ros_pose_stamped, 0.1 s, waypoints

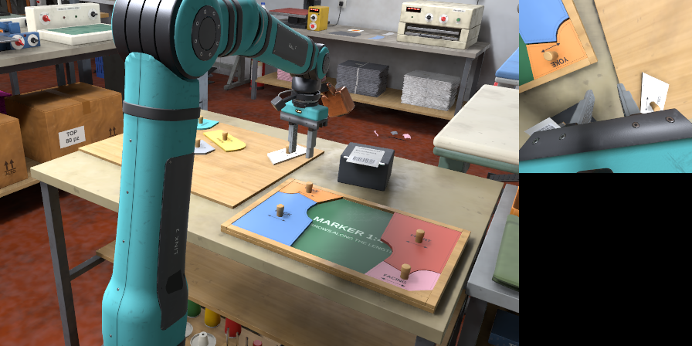R 685 -69 876, -1 0 -100, 35 94 -1, 42. Camera -429 -352 1322, 86 30 -41, 35 -94 5
pose: {position: {x: 0.6853, y: -0.0688, z: 0.8762}, orientation: {x: -0.175, y: -0.984, z: 0.003, w: 0.003}}
gripper: {position: 0.0422}

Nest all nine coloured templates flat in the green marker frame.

pose: {position: {x: 0.7560, y: -0.0298, z: 0.8716}, orientation: {x: -0.098, y: -0.995, z: 0.001, w: 0.000}}
